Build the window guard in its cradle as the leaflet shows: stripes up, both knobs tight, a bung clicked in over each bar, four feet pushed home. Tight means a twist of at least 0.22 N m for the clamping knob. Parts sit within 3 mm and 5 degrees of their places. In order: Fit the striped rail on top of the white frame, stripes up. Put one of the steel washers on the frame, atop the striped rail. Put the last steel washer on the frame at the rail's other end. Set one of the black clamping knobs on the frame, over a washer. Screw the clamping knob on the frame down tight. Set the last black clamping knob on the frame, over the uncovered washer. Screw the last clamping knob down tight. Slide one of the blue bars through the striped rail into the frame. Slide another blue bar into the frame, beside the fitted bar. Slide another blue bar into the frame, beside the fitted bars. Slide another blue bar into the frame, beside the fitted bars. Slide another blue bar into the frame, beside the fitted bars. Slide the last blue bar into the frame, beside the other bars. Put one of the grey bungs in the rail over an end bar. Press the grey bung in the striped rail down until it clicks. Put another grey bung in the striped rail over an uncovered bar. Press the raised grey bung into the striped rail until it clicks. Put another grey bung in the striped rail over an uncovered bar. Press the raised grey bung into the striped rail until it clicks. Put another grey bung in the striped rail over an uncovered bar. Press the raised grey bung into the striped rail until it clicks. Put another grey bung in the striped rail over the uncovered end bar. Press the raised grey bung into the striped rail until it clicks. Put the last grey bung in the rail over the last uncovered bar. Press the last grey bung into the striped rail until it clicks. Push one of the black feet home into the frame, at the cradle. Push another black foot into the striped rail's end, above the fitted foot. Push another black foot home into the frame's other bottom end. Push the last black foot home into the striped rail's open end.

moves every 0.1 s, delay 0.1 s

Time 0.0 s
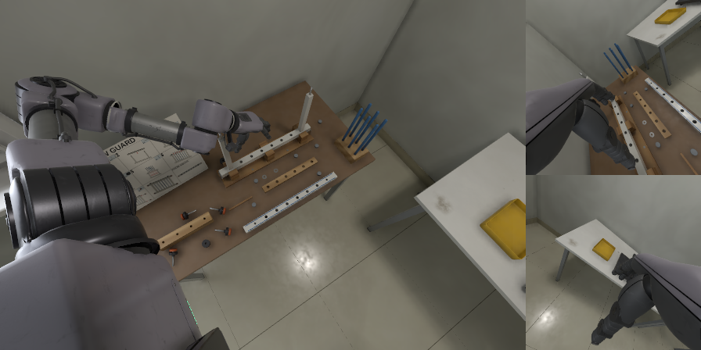C566 R646654199500600500587500550096t515488623i526605624m505606625r484606622l460602603e553633162 L493665352500600500413500450096t515512623i526395624m505394625r484394622l460398603e393594333 E559567

hold
Rt500503501i500497501m500496500r500496500l501497501 L497502492
Rt500507501i499493501m500493500r501493500l501495503 L493506480500501500500
Rt500510501i499490501m500490500r501490500l502493503 L487511467500502500500
Rt500511500i499490500m500489500r501490500l501494503 L482514459500503500500
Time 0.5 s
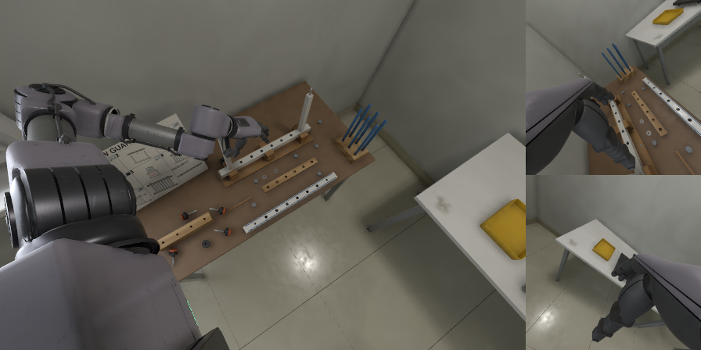C566 R646654199500600500587500550086t515497624i525596626m505598625r485597622l462596606e553633162 L490668343500600500413500451096t515512623i526395624m505394625r484394622l460398603e390599327 E559567

Rt500510500i499490500m500489500r501489500l501495502 L480515455500504500500
Rt500511500i499490500m500489500r501489500l501494502 L481515455500504500500
Rt500511500i499489500m500489500r501489500l502492502 L485514462499504500500
Rt500506500i500496500m500495500r500495500l502491502 L490512472499503500500
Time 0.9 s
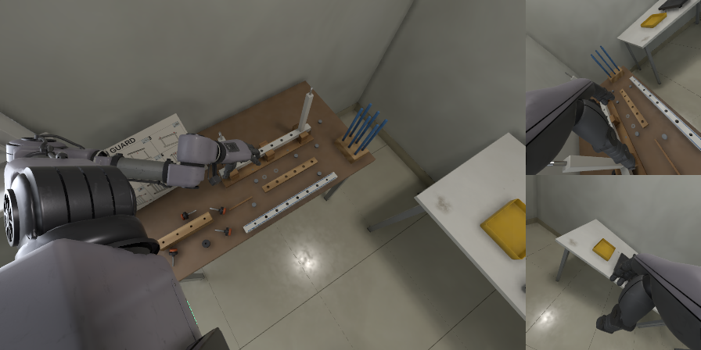C566 R646654199500600500587500550062t515508624i524585626m505586625r486585622l463589609e553633162 L483673328500600501410500456096t515512623i526395624m505394625r484394622l460398603e381613303 E559567

Rt500504500i500497500m500495500r500495500l502492501 L494508485
Rt500503500i500498500m500499500 L499503494500501500500
Rt501516498i499491499m500496499
Rt500501500i500498500m500499500
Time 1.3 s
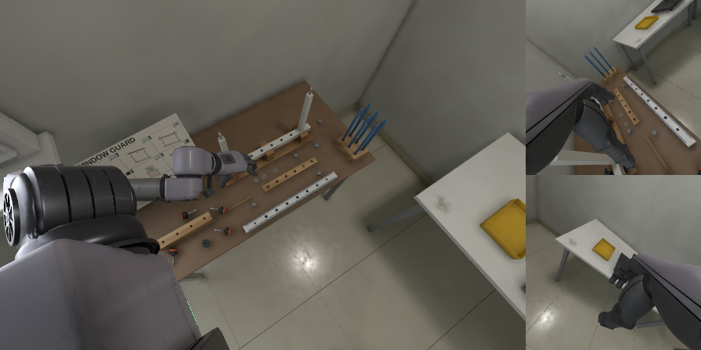C566 R646654199500600500587500550051t515515624i523580626m505581625r486581622l465581610e553633162 L481675324500600501409500457096t515512623i526395624m505394625r484394622l460398603e380617294 E559567

Rt500498500m500499500
B500500502
B500499508
B499499516
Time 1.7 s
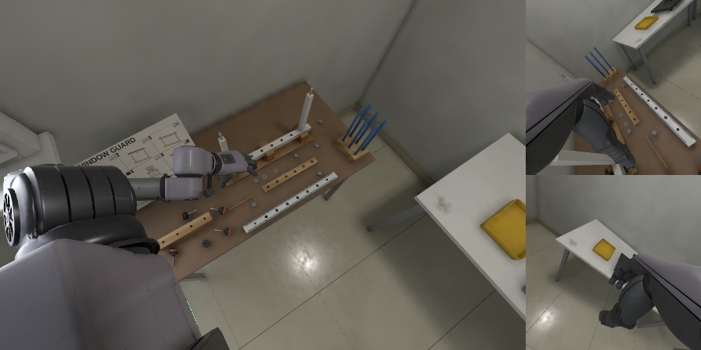C566 R646654201500600500586500551052t515513624i523580626m505581625r486581622l465581610e554633163 L480675324500600500410500456096t515512623i526395624m505394625r484394622l460398603e380617294 E559567

B499498525
B499498534
B499497541
B498497548
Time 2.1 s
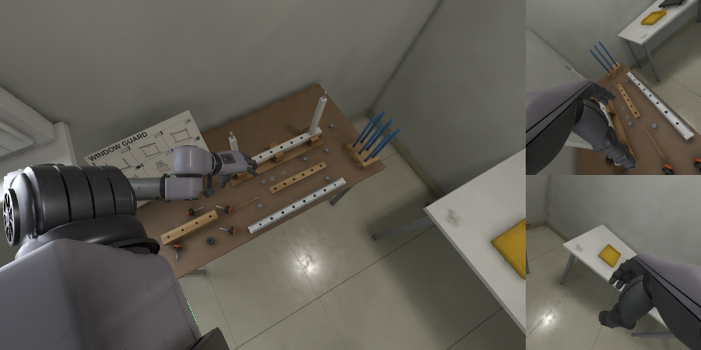C568 R654656208500600500583500556052t515513624i523580626m505581625r486581622l465581610e564635165 L481677321500600500413500452096t515512623i526395624m505394625r484394622l460398603e382618285 E559567

B498496556
B498496563
B498496569
B497495573
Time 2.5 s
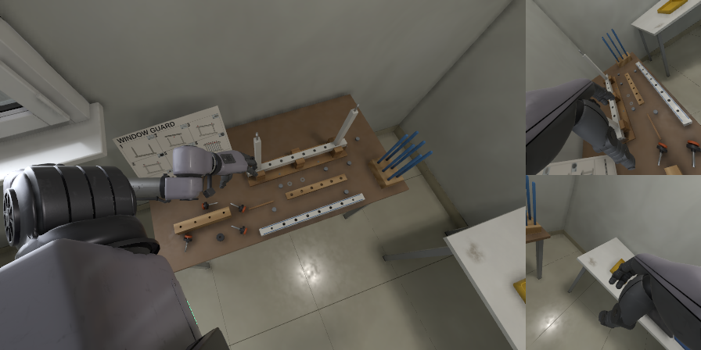C567 R647661208500600500582500557052t515513624i523580626m505581625r486581622l465581610e558640164 L473682319500600500413500451096t515512623i526395624m505394625r484394622l460398603e375623282 E559567

B497495578
B497494582
B498494584
B498494587
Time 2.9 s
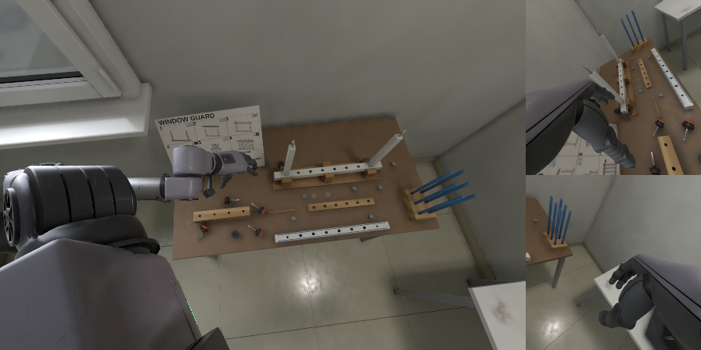C567 R644654208500600500583500556052t515513624i523580626m505581625r486581622l465581610e554633165 L470675321500600500413500451096t515512623i526395624m505394625r484394622l460398603e372616284 E559567

B497494588
B497494589
B497494589
B497494588
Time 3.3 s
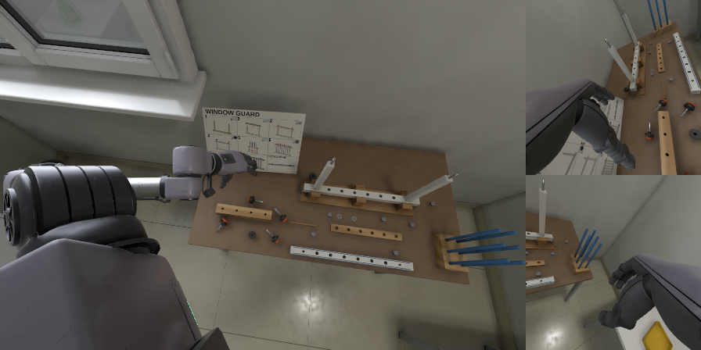C568 R648655217500600499580500560052t515513624i523580626m505581625r486581622l465581610e559634167 L469676321500600500415500447096t515512623i526395624m505394625r484394622l460398603e375617283 E559567

B497494586
B498495581
B498495579
B498495574
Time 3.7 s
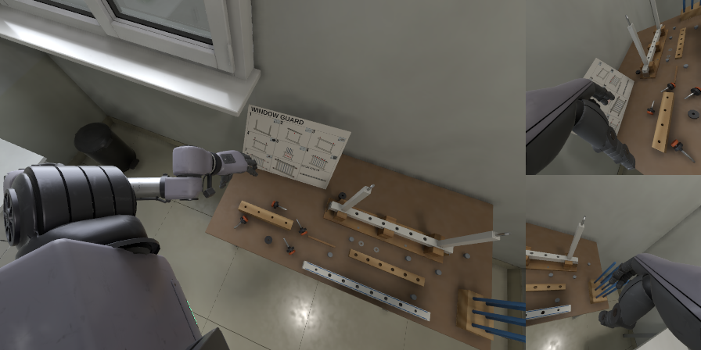C567 R648655209500600499583500556052t515513624i523580626m505581625r486580622l465581610e558634166 L474676321500600500413500451096t515512623i526395624m505394625r484394622l460398603e375617285 E559567

B497495570
B498496564
B498496557
B498497551
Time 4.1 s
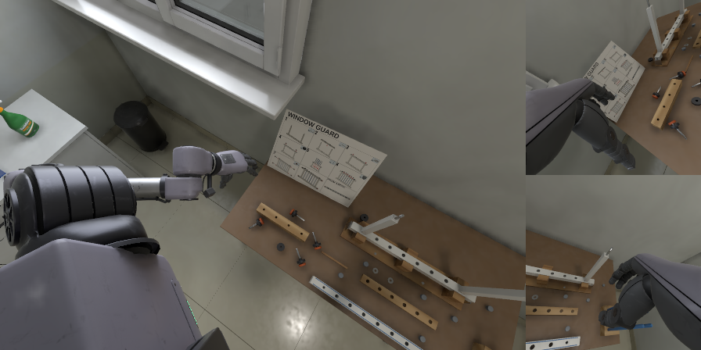C567 R646657213500600500583500556052t515513624i523580626m505581625r486581622l465581610e555636168 L473678326500600500413500451096t515512623i526395624m505394625r484394622l460398603e375619291 E559567

B498497544
B499498536
B499498527
B499499518
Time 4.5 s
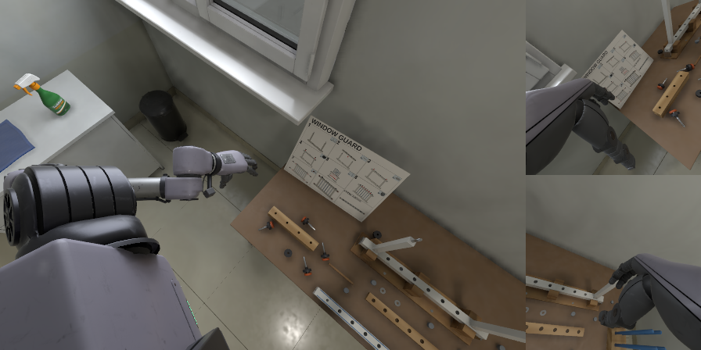C568 R644656201500600500585500553052t515513624i523580626m505581625r486580622l465581610e552635161 L475677320500600500411500454096t515512623i526395624m505394625r484394622l460398603e375619288 E559567

B500499510
hold
hold
hold
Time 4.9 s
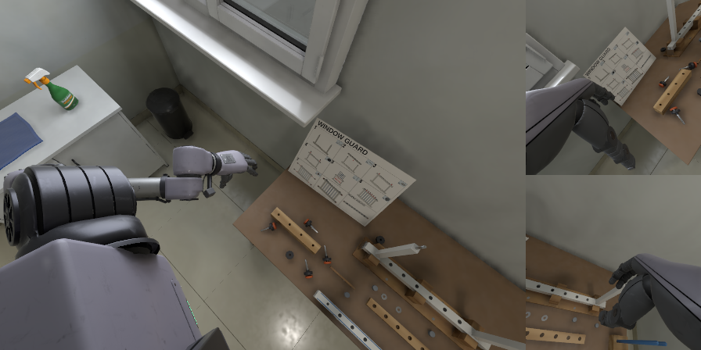C567 R647655201500600500586500552052t515513624i523580626m505581625r486580622l465581610e555634162 L479676322500600500410500456096t515512623i526395624m505394625r484394622l460398603e379617291 E559567

hold
hold
E498500
E484498
E457495
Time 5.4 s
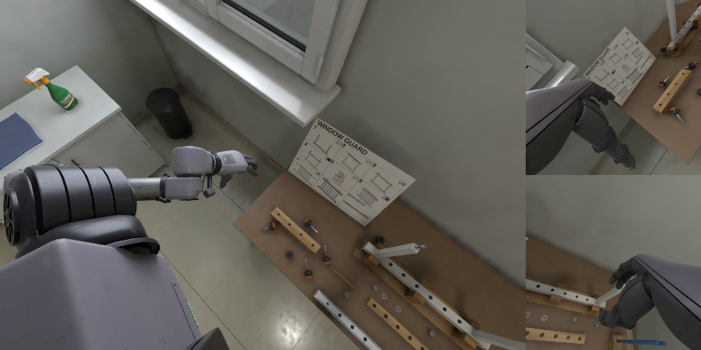C567 R647655201500600500586500552052t515513624i523580626m505581625r486580622l465581610e555634162 L479676322500600500410500456096t515512623i526395624m505394625r484394622l460398603e379617291 E558567

E422491
E389488
E364485
E350484
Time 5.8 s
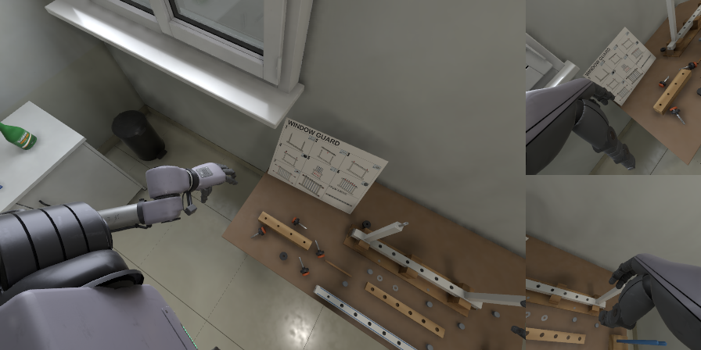C566 R647657226500600500575500566052t515513624i523580626m505581625r486580622l465581610e564636171 L461678315500600500420500440096t515512623i526395624m505394625r484394622l460398603e368619266 E540565

E350484
E362485
E387488
E421491
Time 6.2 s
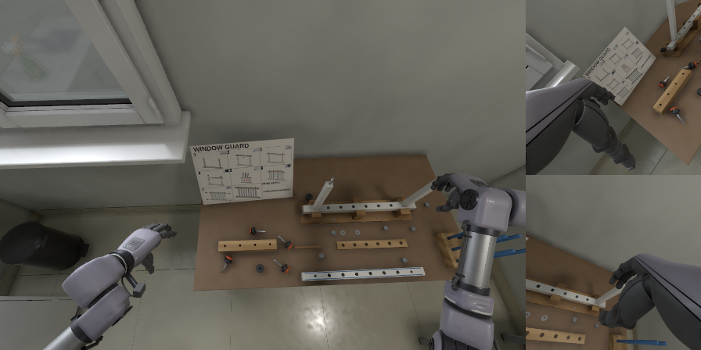C562 R630656316500600500523500597052t515513624i523580626m505581625r486580622l465581610e593635223 L426677282500600500469500405096t515512623i526395624m505394625r484394622l460398603e378618188 E506561

hold
hold
hold
hold
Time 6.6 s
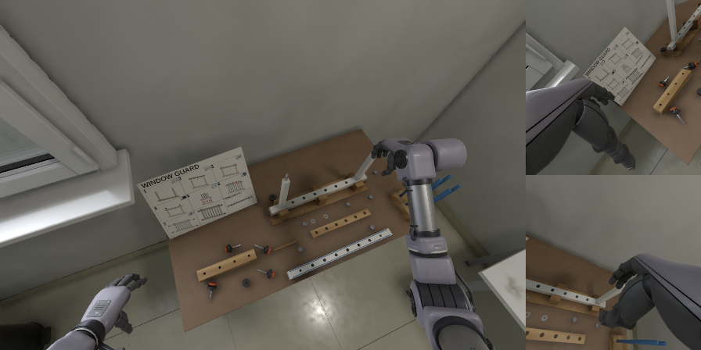C560 R592659352500600500488500599052t515513624i523580626m505581625r486580622l465581610e590638253 L413680250500600500503500400096t515512623i526395624m505394625r484394622l460398603e399621146 E494560

hold
hold
hold
R498511492500499500500
R496523484500498500500
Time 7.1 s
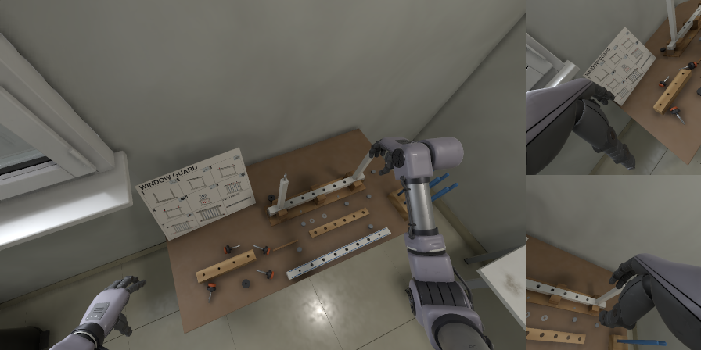C560 R591662352500600500486500599052t515513624i523580626m505581625r486581622l465581610e590639253 L412680250500600500504500400096t515512623i526395624m505394625r484394622l460398603e400621145 E494560

R494535475500496500500
R493541472500496500500
R493544470500496500500
R493544470500496501500
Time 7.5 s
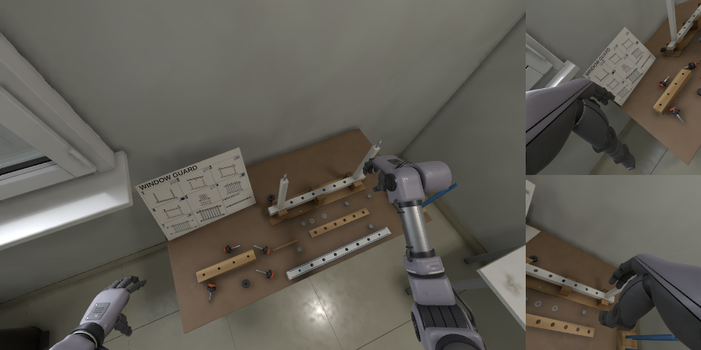C560 R588676342501600500482500598052t515513624i523580626m505581625r486580622l465581610e591645239 L412680249500600500504500400096t515512623i526395624m505394625r484394622l460398603e400621145 E494560

R493543469500495501500
R494544469500495500500
R493545469500496500500
R493544469500496500500
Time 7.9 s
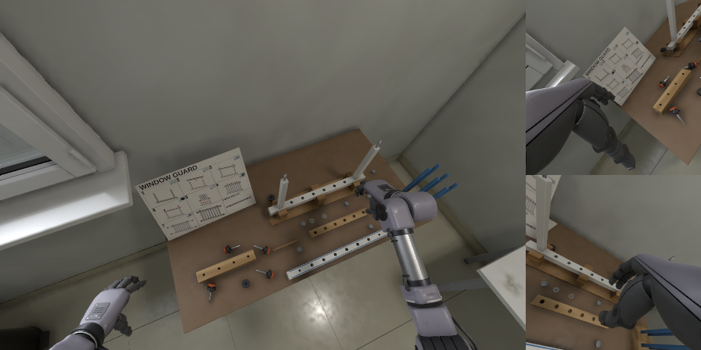C560 R586694329500600500475500597052t515513624i523580626m505581625r486580622l465581610e591649225 L412680249500600500504500400096t515512623i526395624m505394625r484394622l460398603e400621145 E494560

R493544469500496500500
R493543470500495500500
R492544469500495500500
R492544470500496500500
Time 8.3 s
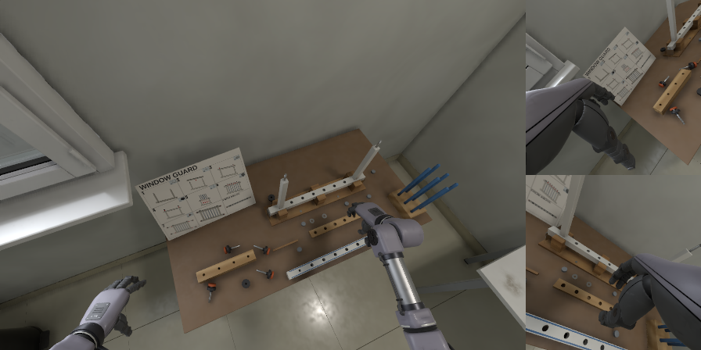C560 R583714315501600500468500595052t515513624i523580626m505581625r486580622l465581610e588651214 L412680249500600500504500400096t515512623i526395624m505394625r484394622l460398603e400621145 E494560

R491544471500496500500
R491545473500496501500
R492545477500496501500
R493544481500496500500
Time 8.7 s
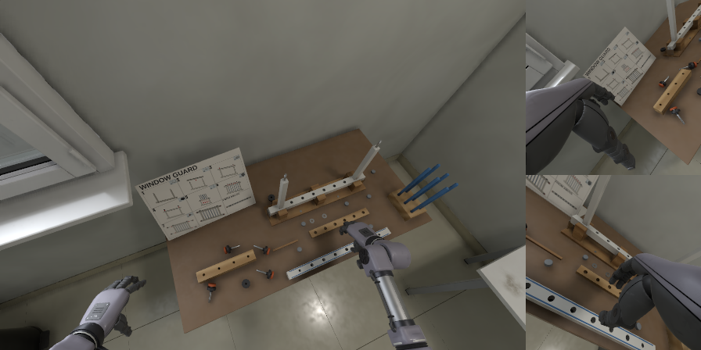C560 R580731305500600500463500593052t515513624i523580626m505581625r486580622l465581610e583653209 L412680249500600500504500400096t515512623i526395624m505394625r484394622l460398603e400621145 E494560

R495534489
R497525494500498500500
R499512498
R500504500
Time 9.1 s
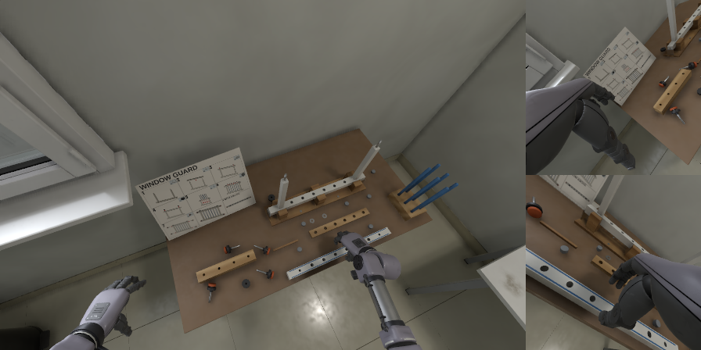C560 R578741302500600500460500592052t515513624i523580626m505581625r486580622l465581610e580654211 L412680249500600500504500400096t515512623i526395624m505394625r484394622l460398603e400621145 E494560

R500500500
hold
hold
R500511500
R500522500
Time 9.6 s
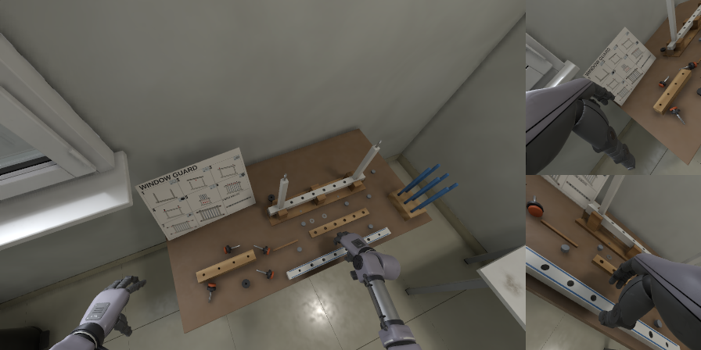C560 R578744302500600500460500592052t515513624i523580626m505581625r486580622l465581610e580654212 L412680249500600500504500400096t515512623i526395624m505394625r484394622l460398603e400621145 E494560

R499526501
R499524501
R500518500
R500512500
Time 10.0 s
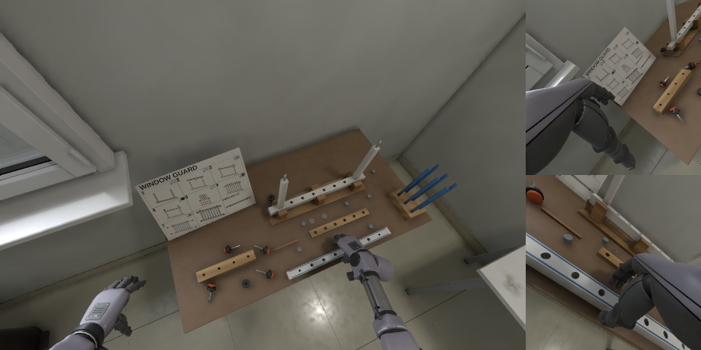C560 R578753302500600500460500592052t515513624i523580626m505581625r486580622l465581610e577654219 L412680249500600500504500400096t515512623i526395624m505394625r484394622l460398603e400621145 E494560

R500506499
R500502500
hold
Rt500502500i500498500m500498500r500498500l500499500
Rt500505500i500495500m500495500r500495500l501496500
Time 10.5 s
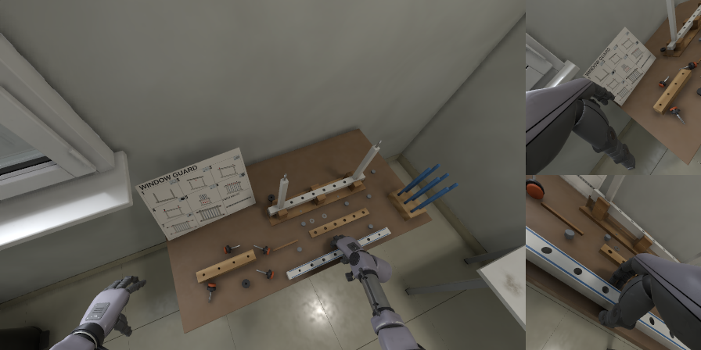C560 R578754302500600500460500592052t515513624i523580626m505580625r486580622l465581610e576654220 L412680249500600500504500400096t515512623i526395624m505394625r484394622l460398603e400621145 E494560

hold
Rt500504500i499494500m500495500r500495500l501496500
Rt500504500i499494499m500495500r500495500l501496500
Ri499494499m500495500r500495500l501496500
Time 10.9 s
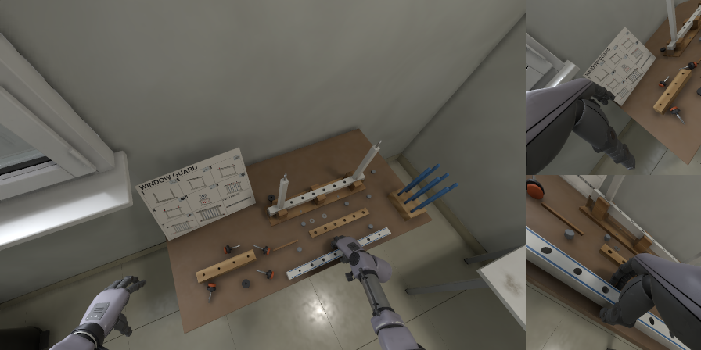C560 R578754302500600500460500592040t515519624i523573626m505574625r487574622l466576610e576654220 L412680249500600500504500400096t515512623i526395624m505394625r484394622l460398603e400621145 E494560

Rt500504500i499494500m500495500r500495500l501496500
Rt500504500m500495500r500495500l501496500
Ri500496500m500495500r500495500l501496500
Rt499504500i499495500m500495500r500495500l501495500
